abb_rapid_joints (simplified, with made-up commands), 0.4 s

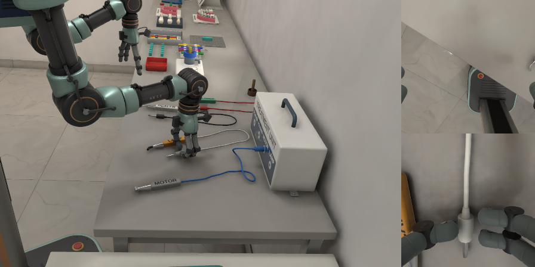R joints 4 -2 90 -2 -97 91, 423 -226 11, -7 0 -100, -2 -100 0, 17, tips 0 -17 127, 12 17 129, -12 17 129. L joints 11 -1 103 -1 -113 90, 462 233 129, 0 0 -100, 0 -100 0, 126, tips 0 75 145, 12 -74 147, -12 -74 147. Torso joints 886. Base. Camera -82 -992 655, 51 68 -53, 83 -55 8
T_ROB_R: MoveAbsJ [3.7,-1.8,89.6,-1.6,-97.3,91.4], v10, fine, tool0;
T_ROB_R: g_MoveTo 17.3;
T_ROB_R: Set_thumb [0.0,-17.4,127.3];
T_ROB_R: Set_index [11.5,17.0,129.0];
T_ROB_R: Set_middle [-11.5,17.0,129.0];
T_ROB_L: MoveAbsJ [10.7,-0.9,102.8,-1.0,-113.4,89.8], v10, fine, tool0;
T_ROB_L: g_MoveTo 126.1;
T_ROB_L: Set_thumb [0.0,75.2,145.4];
T_ROB_L: Set_index [11.5,-74.1,146.5];
T_ROB_L: Set_middle [-11.5,-74.1,146.5];
Set_torso [886.0];
Set_base [0.0,0.0,0.0];

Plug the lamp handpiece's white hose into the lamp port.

T_ROB_R: MoveAbsJ [3.7,-1.7,87.9,-1.4,-95.5,91.5], v30, fine, tool0;
T_ROB_R: g_MoveTo 24.2;
T_ROB_R: Set_thumb [0.0,-21.5,129.1];
T_ROB_R: Set_index [11.5,19.9,130.8];
T_ROB_R: Set_middle [-11.5,19.8,130.7];
Set_base [-0.2,0.1,0.0];
